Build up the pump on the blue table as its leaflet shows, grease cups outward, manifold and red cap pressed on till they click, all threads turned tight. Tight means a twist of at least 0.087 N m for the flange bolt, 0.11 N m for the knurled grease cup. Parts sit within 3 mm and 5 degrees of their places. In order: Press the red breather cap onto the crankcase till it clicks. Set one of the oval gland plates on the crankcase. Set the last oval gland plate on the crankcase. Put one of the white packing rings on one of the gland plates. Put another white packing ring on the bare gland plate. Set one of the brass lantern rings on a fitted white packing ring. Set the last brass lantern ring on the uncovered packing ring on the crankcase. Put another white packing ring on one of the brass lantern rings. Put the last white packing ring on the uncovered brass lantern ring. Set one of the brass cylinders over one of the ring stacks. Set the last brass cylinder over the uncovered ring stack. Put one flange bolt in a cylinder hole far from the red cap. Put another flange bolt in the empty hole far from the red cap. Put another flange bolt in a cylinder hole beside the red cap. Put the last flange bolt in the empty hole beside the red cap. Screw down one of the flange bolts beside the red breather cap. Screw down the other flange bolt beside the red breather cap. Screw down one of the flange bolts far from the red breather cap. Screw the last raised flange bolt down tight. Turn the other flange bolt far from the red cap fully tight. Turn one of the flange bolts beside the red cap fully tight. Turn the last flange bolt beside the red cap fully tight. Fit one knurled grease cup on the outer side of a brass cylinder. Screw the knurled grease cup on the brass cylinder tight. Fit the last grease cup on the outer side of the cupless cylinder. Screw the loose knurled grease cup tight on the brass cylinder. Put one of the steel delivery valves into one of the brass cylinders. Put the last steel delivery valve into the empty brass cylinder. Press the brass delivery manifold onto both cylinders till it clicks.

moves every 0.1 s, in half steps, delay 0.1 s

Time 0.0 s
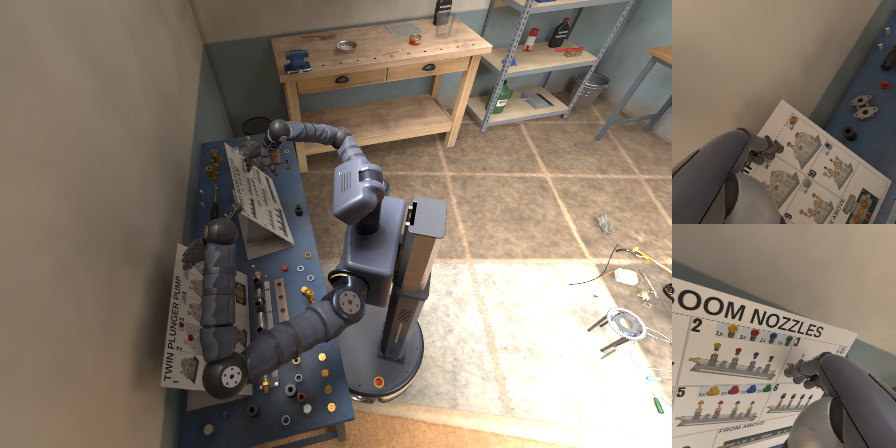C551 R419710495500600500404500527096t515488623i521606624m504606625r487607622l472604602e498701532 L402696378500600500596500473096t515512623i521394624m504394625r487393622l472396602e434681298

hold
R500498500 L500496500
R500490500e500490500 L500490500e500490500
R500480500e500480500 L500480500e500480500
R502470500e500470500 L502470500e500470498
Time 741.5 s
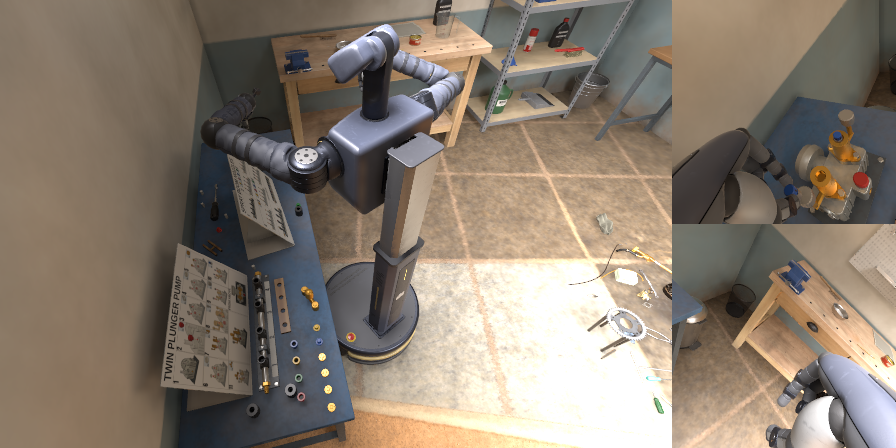C551 R524681590500600501465499594011t514529625i515565626m506543574r490541565l478539560e609661557 L388711561507599515593499464002t515465624i516442625m507455563r490457555l478458551e406646467

L488530539502490502500
L492526522
L496520509
L498512500
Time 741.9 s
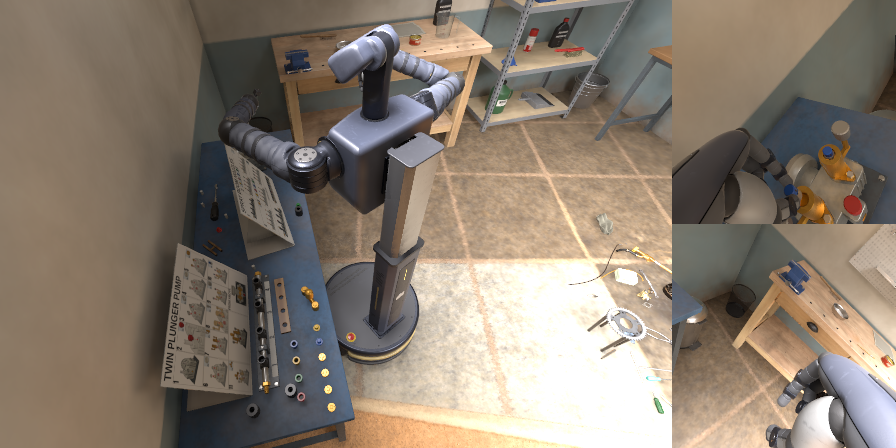C551 R524681590499600500465499594011t514529625i515565626m506543574r490541565l478539560e609661557 L386717569506599516595500469002t515465624i516442625m507455563r490457555l478458551e412651474

hold
hold
L500500500
L500504500
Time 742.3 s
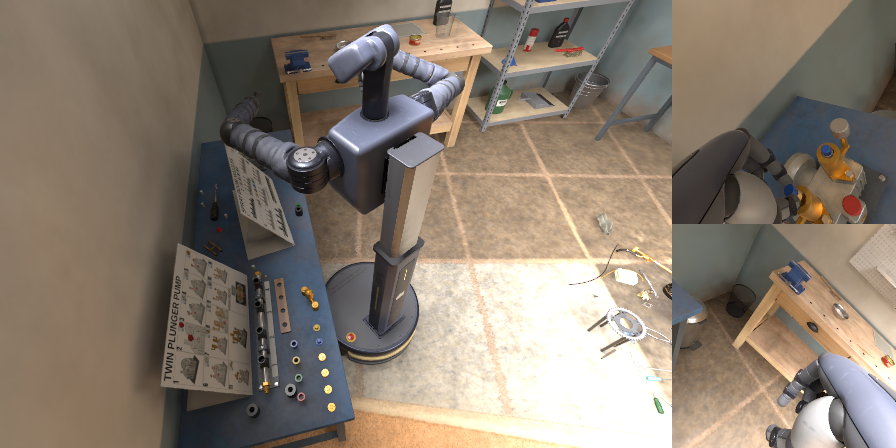C551 R524681590499600500465499594011t514529625i515565626m506543574r490541565l478539560e609661557 L386718569505599516595500469002t515465624i516442625m507455563r490457555l478458551e412651474

L500508500
L500510498500498498500
L500510498
L502510500498500500500
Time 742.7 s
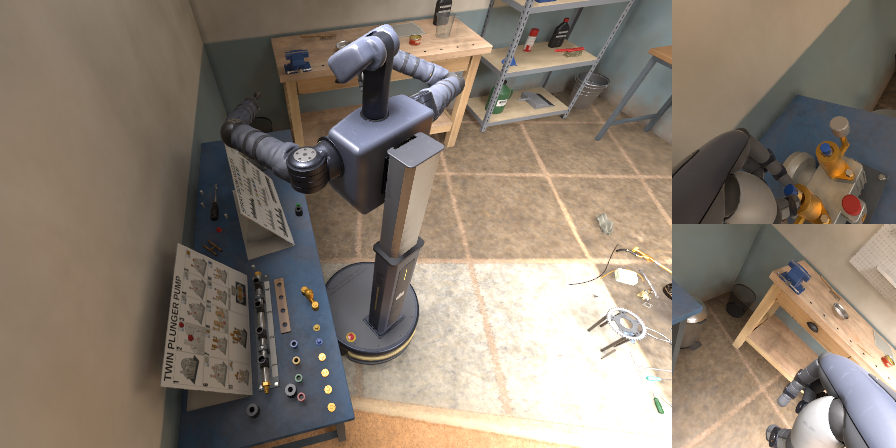C551 R524681590499600500465499594011t514529625i515565626m506543574r490541565l478539560e609661557 L386720569506598516595499470002t515465624i516442625m507455563r490457555l478458551e412653474

L502510500
L500510500
L498510498
L500510498t502490497e502498500
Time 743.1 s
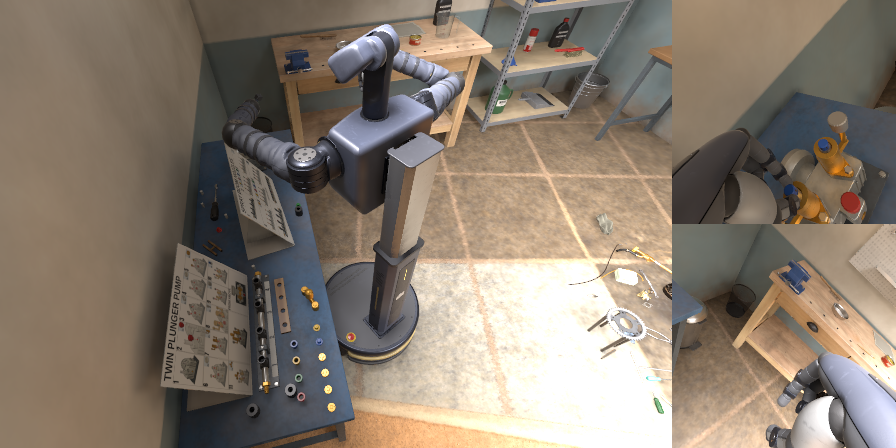C551 R524681590499600500465499594011t514529625i515565626m506543574r490541565l478539560e609661557 L386722569505599515595500469002t515465624i516442625m507455563r490457555l478458551e413654475

L500512498
hold
hold
hold
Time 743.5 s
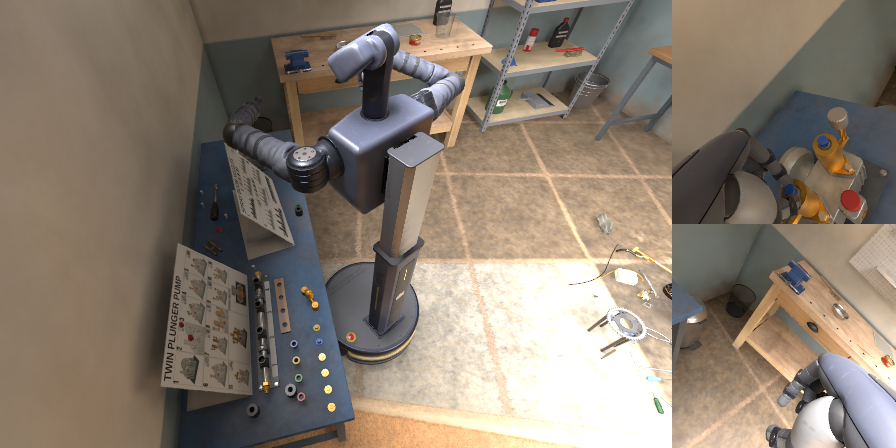C551 R524681590499600500465499594011t514529625i515565626m506543574r490541565l478539560e609661557 L386724569505599515595500469002t516465624i516442625m507455563r490457555l478458551e413654475

hold
hold
Lt501495499i501506499
Lt499500500i500501500
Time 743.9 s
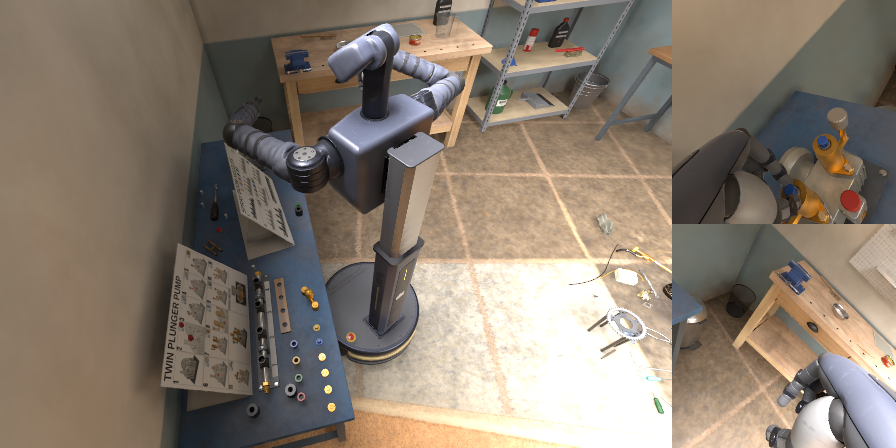C551 R524681590499600500465499594011t514529625i515565626m506543574r490541565l478539560e609661557 L386724569505599515595500469002t516465624i516441626m507455563r490457555l478458551e413654475

Lt500502500i500499500
Lt500503500i500497500
Lt501503500i500496500
Lt500504500i499495500m500500502r500501502l500501501
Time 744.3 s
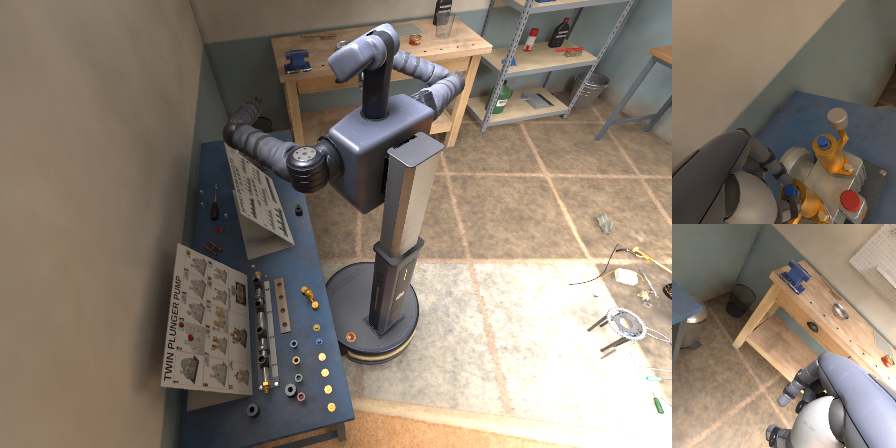C551 R524681590499600500465499594011t514529625i515565626m506543574r490541565l478539560e609661557 L386724569505599515595500469007t516469625i516439626m507455563r490457555l478458551e413654475

Lm500503504r501504504l501502505
L500500500m500501507r500501505l500501504
Lm500500504r500501503l501502504
Lm500500503r500499505l501501504
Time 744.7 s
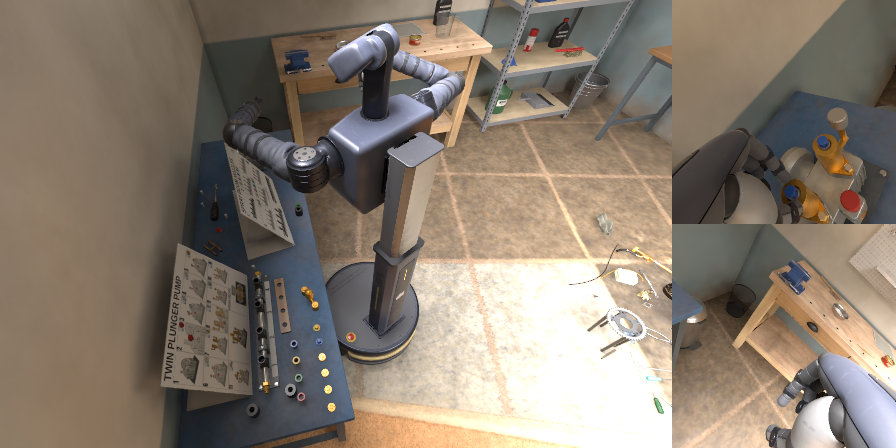C551 R524681590499600500465499594011t514529625i515565626m506543574r490541565l478539560e609661557 L386724569505599515595500469011t516471625i515435626m507457569r490459560l478460555e413654475

L500492500m499500502l501501504
L500478500
L500468500m500500502r500500502l500500502
L500470500m500500502
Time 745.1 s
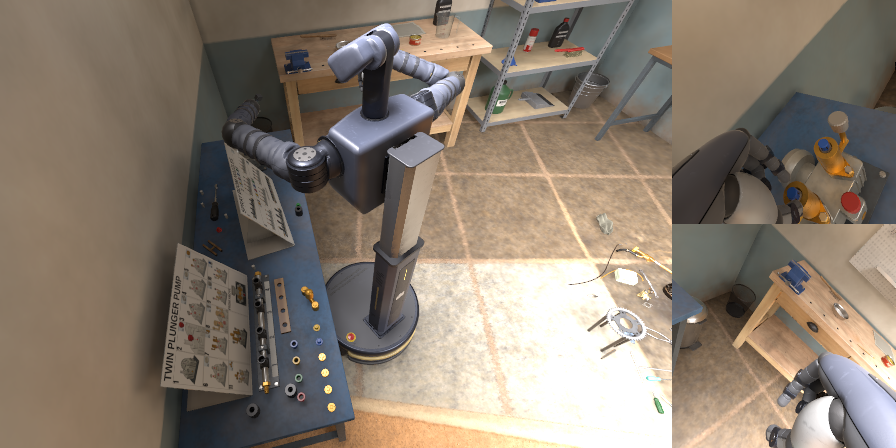C551 R524681590499600500465499594011t514529625i515565626m506543574r490541565l478539560e609661557 L386720569505599516595500469011t515471625i515435626m506457571r490459564l479461559e412652475

L500480498m500500502r500501501
Lm500500502r500501501
Lm500499502
hold
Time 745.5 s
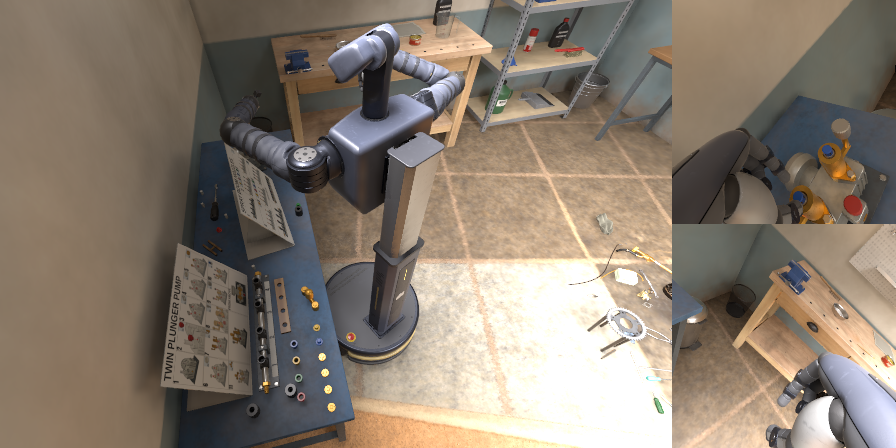C551 R524681590499600500465499594011t514529625i515565626m506543574r490541565l478539560e609661557 L386718569505599515595500469011t515471625i515435626m506457573r490460566l479461560e412651474

hold
Rt500499500i500502500
Rt500490501i500512502m499501511
Rt500476502i501525502m498513534
Rt501466499i504532499m498544547
Rt501469497i506526497m499558537
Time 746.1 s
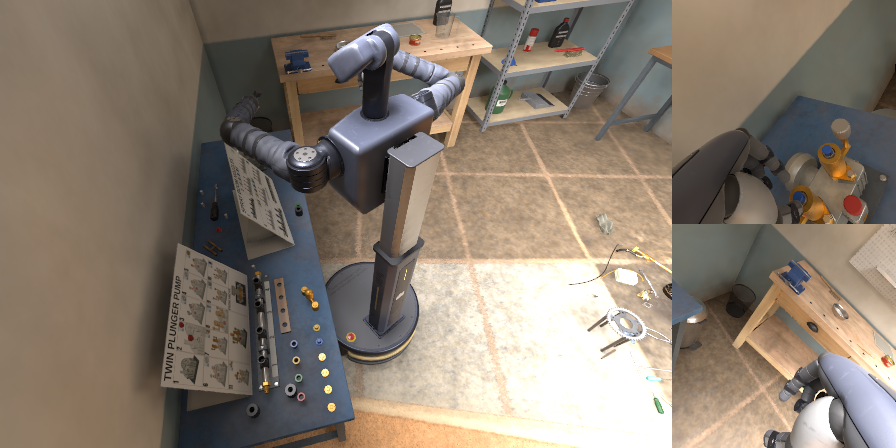C551 R524681590499600500465499594038t514513627i516584628m505548598r490541565l478539560e609661557 L386718569505599515595500469011t515471625i515435626m506457574r490460566l479461560e412651474

Ri507517496m502544516
Rm502525502
Ri503503499
Ri501501500m501506500
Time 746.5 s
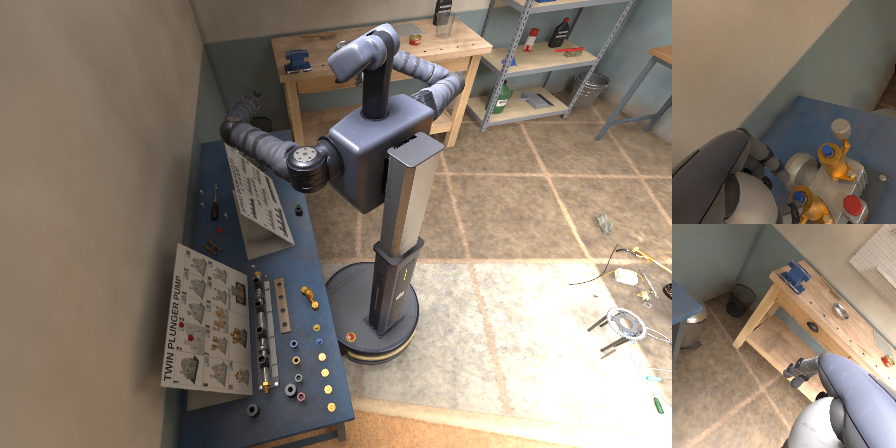C551 R524681590499600500465499594096t515488623i523606624m506603625r490541565l478539560e609661557 L386718569505599515595500469011t515471625i515435626m506457574r490460566l479461560e412651474

Rt500505501i500497501m500498500
R494500493t500514501i500485501m500489500 L499486496
R489500484t500515501i500485501m500488500 L498468490500502500500
R481498475500498500500t500513500i500488500m500488500 L493450465500506500500
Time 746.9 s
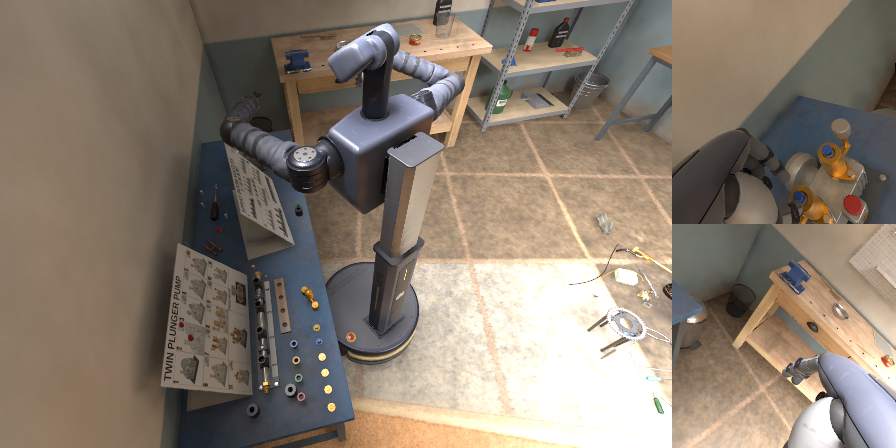C551 R524681589499600500465499594085t515497624i524596626m506598625r490541565l478539560e608661558 L386716568505599516595500469011t515471625i515435626m506457574r490460566l479461560e411649473

R477498468500496500500t500512500i500488500m500488500 L485440436498510500500e451448429
R469498459t499513500i500488500m500488500 L478430413496514501500
R464498452500496500500t500512500i500488500m500488500 L477430399496516501500
R461500449t500504500i500495500m500490500 L478430394496516501500
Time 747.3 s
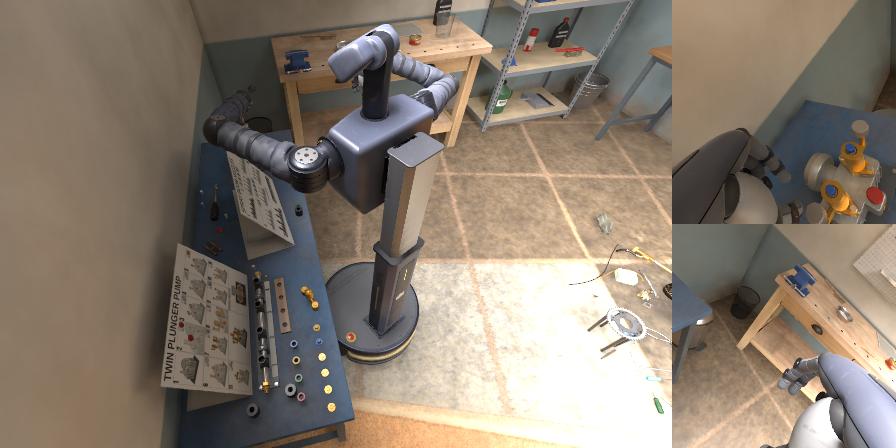C551 R518681582499600500463499593054t515513624i524581625m506584625r490541565l478539560e601665561 L383703554505599514592500462011t515472625i515435626m506457574r490460566l479461560e400639455

R458500445500496500500t500502500i500496500m500495500e445512522 L478430394494516501500
R456500444500496498500t500498500i500499500m500499500e446496525 L478430394494518501500
R456500444500494500500t500504500i500497500m500499500l501500499e446482523 L480434392494518501500
R458500443500494500500t500503500i500499500m500498500l501500500e450476523 L485442387494518501500
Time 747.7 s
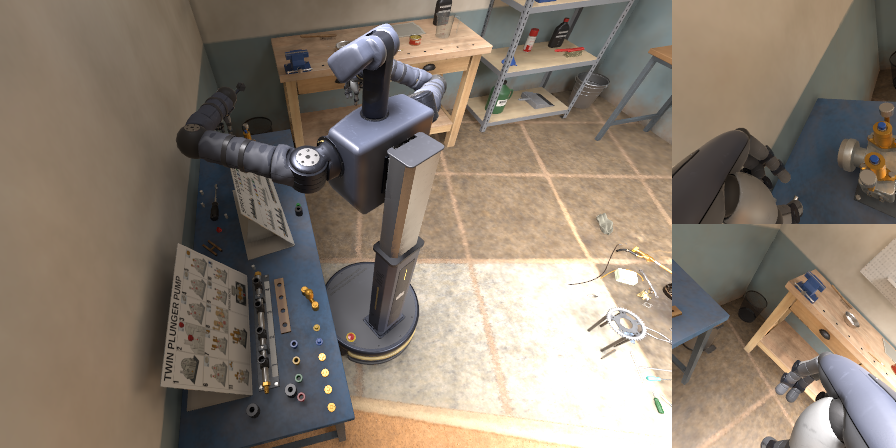C551 R509681570500600500460499592046t515516624i524576625m506577625r490541565l478539560e590665566 L378688532505599510587501451011t515472625i515435626m506457574r490460566l479461560e394632430

R460498445t500504500i500498500m500497500e450470523 L490450382494520501500
R463498450500496500500t500501500i500499500m500499500e449470519 L497460378494522501500
R466500456i501500500e450474514 L503470377495522503500
R469500459498496500500i500501500e451476510 L511482377495522503500
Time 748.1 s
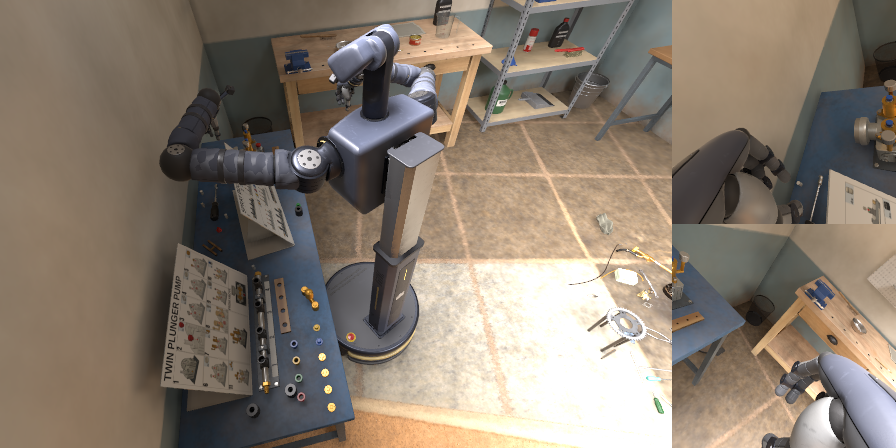C551 R500681559499600501457499590040t515519625i524574625m506574625r490541566l479539560e579659570 L376678507504600506579500439011t515472625i515435626m506457574r490460566l479461560e395633404

R472500463e455476509 L516492380495522503500
R475500466500496500500e461472508 L516496390495520503500
R478500472e467472507 L515500405494518501500
R481498479e475472505 L514500421496516501500
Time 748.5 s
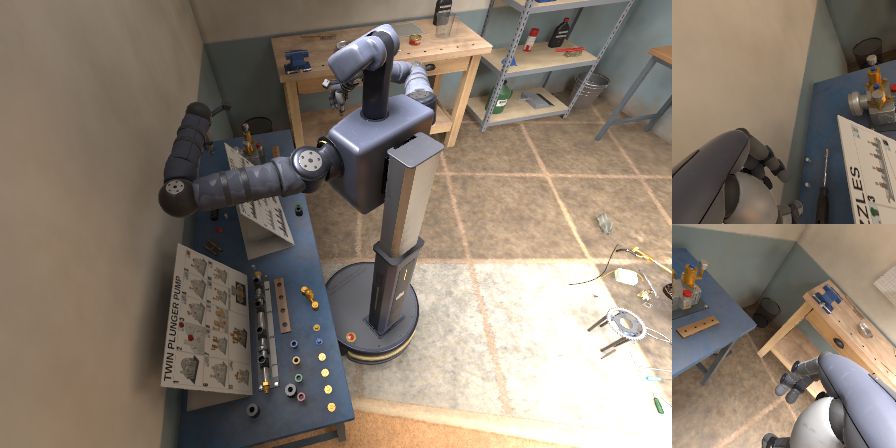C551 R495681552500600501455499589041t515519625i524575625m506575625r490541566l479539560e571654572 L379676483502600503569501428011t515472625i515435626m506457574r490460566l479461560e402641381

R486500482e476480503 L511502436496512503500
R489500486498498500500e484484501 L509500453496510503500
R491500488e488482500 L505500466498506500500
R494500493 L502498481
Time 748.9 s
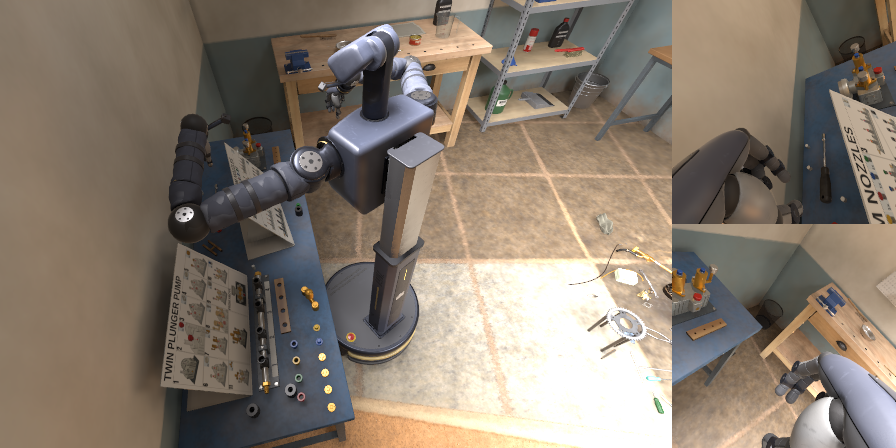C551 R492681548500600500454500589041t515519625i524575625m506575625r490541566l479539560e567649572 L381677470500600501562500422011t515472625i515435626m506457574r490460566l479461560e408646372

L500500492500502498500
hold
hold
hold
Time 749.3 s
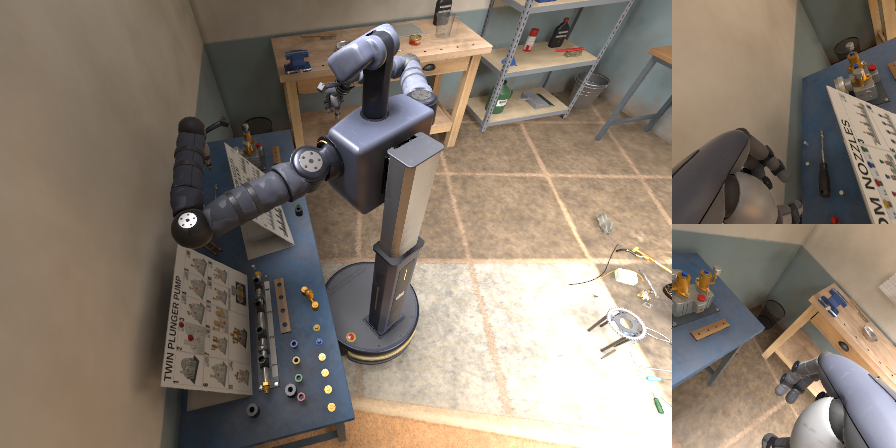C551 R491681547499600500454500589041t515519625i524575625m506575625r490541566l479539560e567649572 L381677468501600501561500421011t515472625i515435626m506457574r490460566l479461560e408646371

B500500502
B499500508
B498500517
B497500527
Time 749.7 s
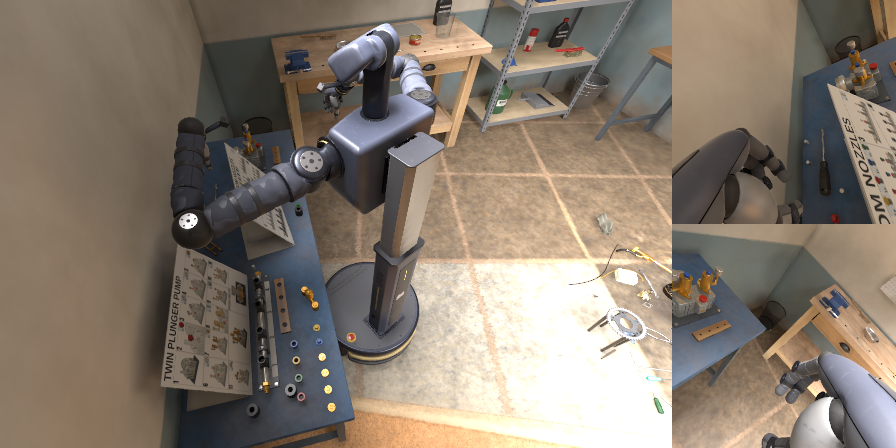C551 R489681546499600500452500588041t515519625i524575625m506575625r490541566l479539560e564649573 L381677465501600500563500423011t515472625i515435626m506457574r490460566l479461560e410646368

R497498496 L501500496 B496500534
B496500541
B495500548
B494500555
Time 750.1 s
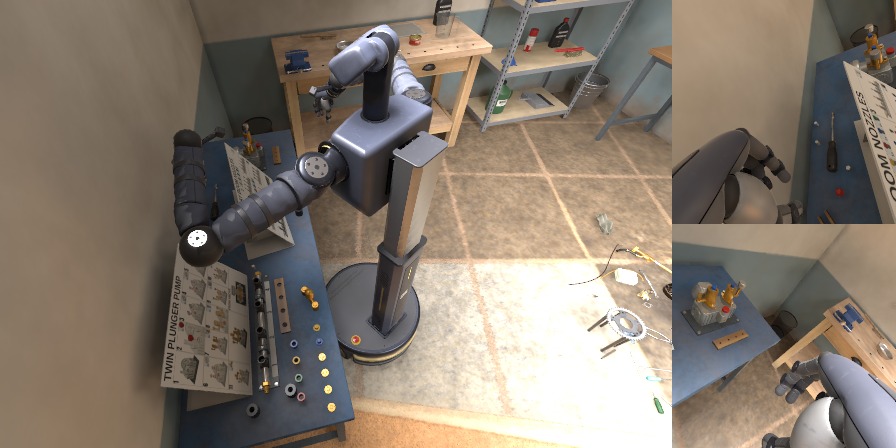C551 R478681539499600500442500581041t515519625i524575625m506575625r490541566l479539560e549649575 L380677446501600501572500431011t515472625i515435626m506457574r490460566l479461560e421646353

L500500498 B493500561
B493500567
B492499572
R500500498 B492499576
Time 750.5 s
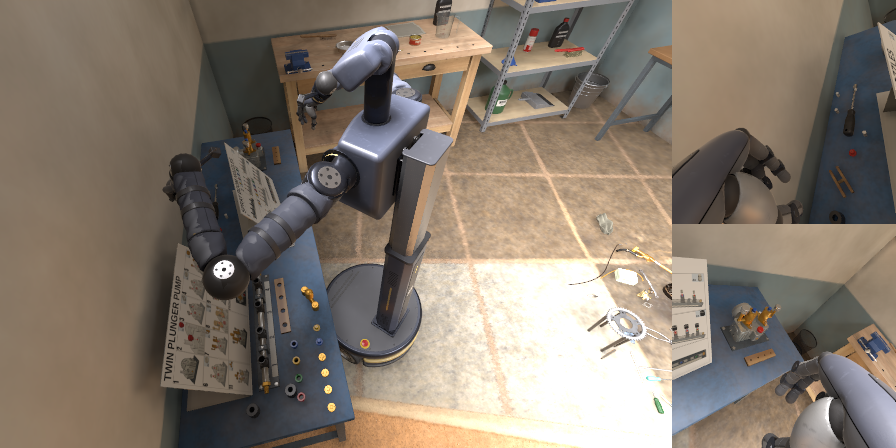C551 R462681525500600500427500569041t515519625i524575625m506575625r490541566l479539560e525649574 L385677414501600501584500446011t515472625i515435626m506457574r490460566l479461560e442647331

B491499579
L502498500 B491499582
B491499584
B491499585
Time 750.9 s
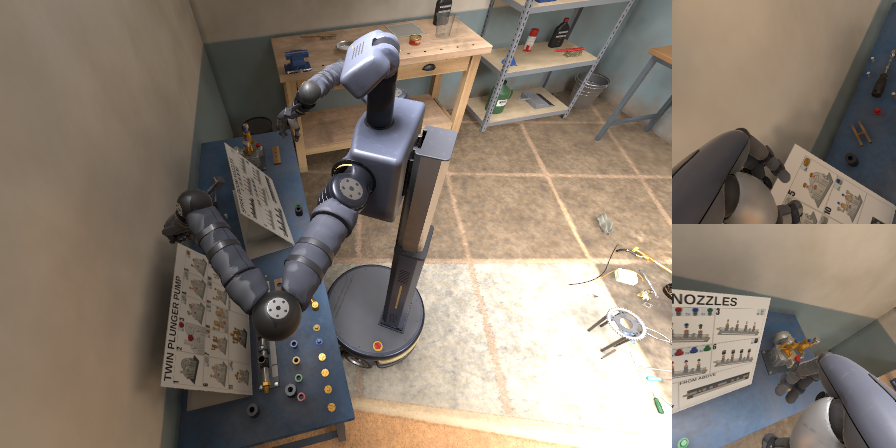C551 R447681504500600500413500549041t515519625i524575625m506575625r490541566l479539560e496649566 L398677377501600501595500468011t515472625i515435626m506457574r490460566l479461560e474647311

L502500500498498500500 B491499584
B491499584
B491499583
B491499581
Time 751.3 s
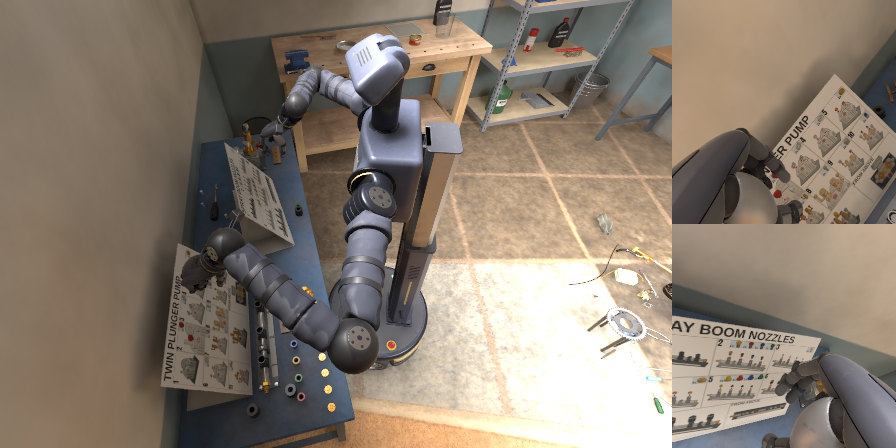C551 R436681478500600500403500526041t515519625i524575625m506575625r490541566l479539560e469649551 L421677344500600500600500493011t515472625i515435626m506457574r490460566l479461560e511647299

B492499577
B492499573
L498500502 B492499569
B493499564
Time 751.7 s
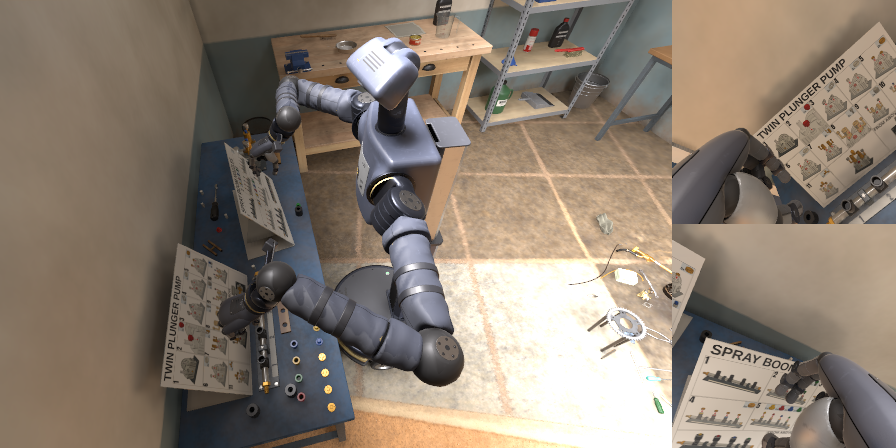C551 R433681454500600500400500504041t515519625i524575625m506575625r490541566l479539560e449649532 L447677320500600500599500515011t515472625i515435626m506457574r490460566l479461560e545646295

B494499558
B495499551
B495500544
B496500537
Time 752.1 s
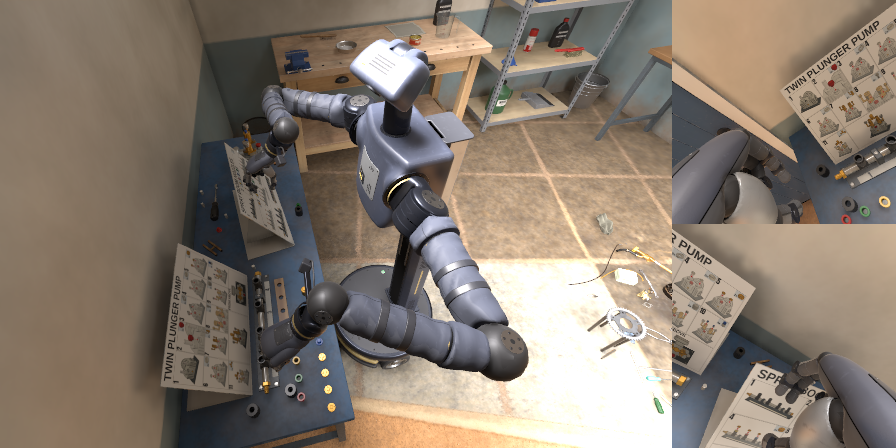C551 R434681437500600500401500489041t515519625i524575625m506575625r490541566l479539560e437649517 L469677307500600500595500530011t515472625i515435626m506457574r490460566l479461560e569646298

L498498502500502500500 B497500530
R501500504 B498500523
L496500501 B499500514
R498500502 L496500501 B499500506
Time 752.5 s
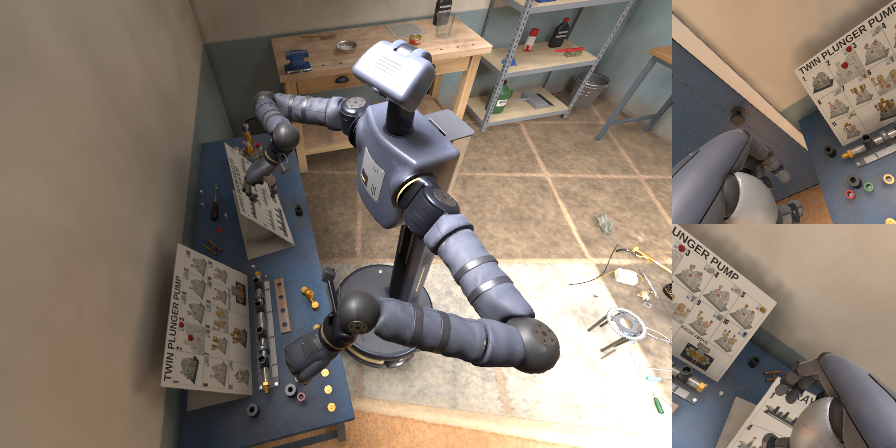C551 R435681430500600499402500482041t515519625i524575625m506575625r490541566l479539560e433649510 L479677302500600501593500536011t515472625i515435626m506457574r490460566l479461560e580646300

hold
hold
hold
hold
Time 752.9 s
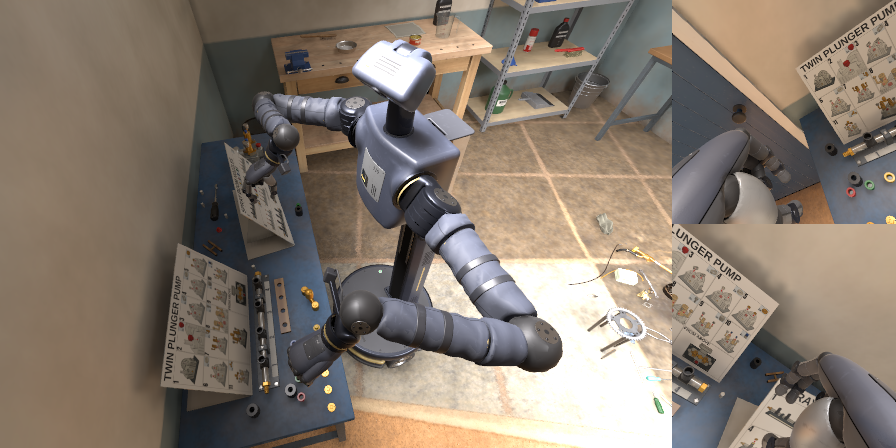C551 R435681430500600499402500481041t515519625i524575625m506575625r490541566l479539560e433649510 L479677302500600500593500536011t515472625i515435626m506457574r490460566l479461560e580646300

R508508488500498500500e496494491
R518522476500496500500e492484479
R528542459500494500500e486480460
R536562448500492500500e484498440 Le500500502
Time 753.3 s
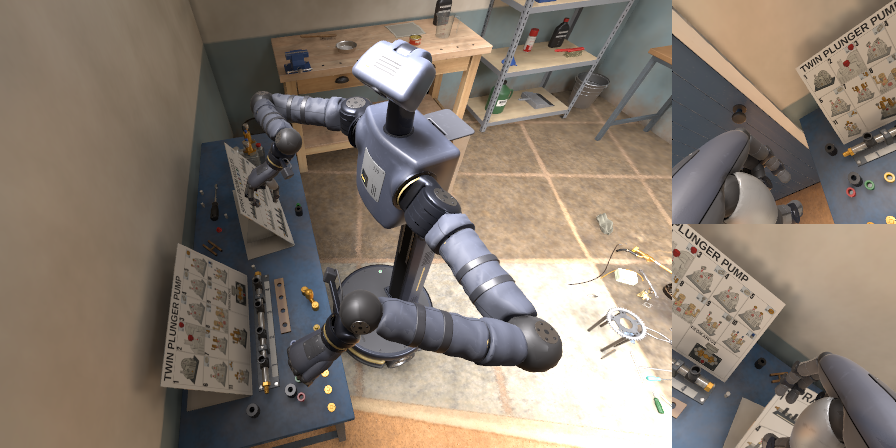C551 R439686425500600499402500479041t515519625i524575625m506575625r490541566l479539560e431646505 L479676302500600500593500536011t515472625i515435626m506457574r490460566l479461560e580646300

R544576438500490500500e485526419
R547584433500488500500
R549586431500488500500
R549586431500488500500
